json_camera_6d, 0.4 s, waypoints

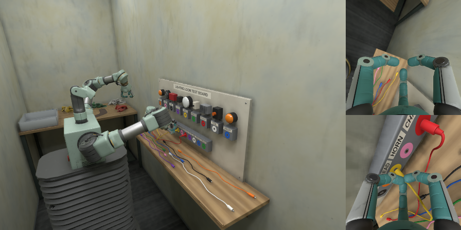R 11 115 1383, 63 54 55, -59 80 -11, 1, tips 0 -6 129, 9 4 133, -9 4 133. L -380 -162 1667, 4 59 81, -1 -81 59, 21, tips 0 19 133, 16 -9 133, -16 -9 133. Base. Camera 640, -4 -95 -31
{"right": {"position": [0.011, 0.115, 1.383], "rotation": [0.498, 0.254, -0.829, -0.591, 0.799, -0.110], "gripper": 0.001, "thumb": [0.000, -0.006, 0.129], "index": [0.009, 0.004, 0.133], "middle": [-0.009, 0.004, 0.133]}, "left": {"position": [-0.380, -0.162, 1.667], "rotation": [-0.999, 0.031, 0.032, -0.007, -0.809, 0.588], "gripper": 0.021, "thumb": [0.000, 0.019, 0.133], "index": [0.016, -0.009, 0.133], "middle": [-0.016, -0.009, 0.133]}, "base": [0.000, 0.000, 0.000]}

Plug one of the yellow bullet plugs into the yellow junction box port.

{"right": {"position": [0.026, 0.109, 1.390], "rotation": [0.497, 0.256, -0.830, -0.589, 0.801, -0.106], "gripper": 0.000, "thumb": [0.000, -0.003, 0.127], "index": [-0.002, -0.001, 0.124], "middle": [0.003, -0.002, 0.123]}, "left": {"position": [-0.380, -0.162, 1.667], "rotation": [-0.999, 0.031, 0.031, -0.006, -0.808, 0.589], "gripper": 0.021, "thumb": [0.000, 0.019, 0.133], "index": [0.017, -0.009, 0.133], "middle": [-0.016, -0.009, 0.133]}, "base": [0.000, 0.000, 0.000]}
